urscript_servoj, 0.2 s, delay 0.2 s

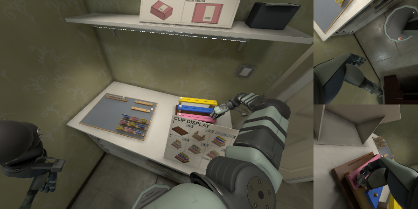R joints 118 73 0 50 -2 -76 -136, 342 -607 102, 6 -2 -100, 32 95 0, 12, tips 13 26 105, 20 48 106, 5 51 106, -8 36 47. L joints 162 23 40 133 70 -51 -32, 265 248 338, -71 44 -55, -62 0 79, 81, tips 13 10 103, 18 -89 104, 3 -90 105, -11 -90 102. Torso joints 824. Base. Head -26 47. Camera 125 -37 717, 61 -29 -73, -43 -90 0
servoj([2.0624, 1.2786, -0.0040, 0.8664, -0.0279, -1.3237, -2.3755]) # right
rq_move(218) # right
set_thumb([0.013, 0.026, 0.105]) # right
set_index([0.020, 0.048, 0.106]) # right
set_middle([0.005, 0.051, 0.106]) # right
set_ring([-0.008, 0.036, 0.047]) # right
servoj([2.8293, 0.4075, 0.7061, 2.3249, 1.2243, -0.8875, -0.5562]) # left
rq_move(0) # left
set_thumb([0.013, 0.010, 0.103]) # left
set_index([0.018, -0.089, 0.104]) # left
set_middle([0.003, -0.090, 0.105]) # left
set_ring([-0.011, -0.090, 0.102]) # left
set_torso([0.824])
set_base([0.000, 0.000, 0.0000])
set_head([-0.4492, 0.8212])

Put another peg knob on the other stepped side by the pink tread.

servoj([2.0736, 1.2818, -0.0156, 0.8761, -0.0293, -1.3176, -2.3797]) # right
rq_move(255) # right
set_thumb([0.013, 0.034, 0.102]) # right
set_index([0.020, 0.045, 0.105]) # right
set_middle([0.005, 0.045, 0.104]) # right
set_base([0.000, 0.000, -0.0001])
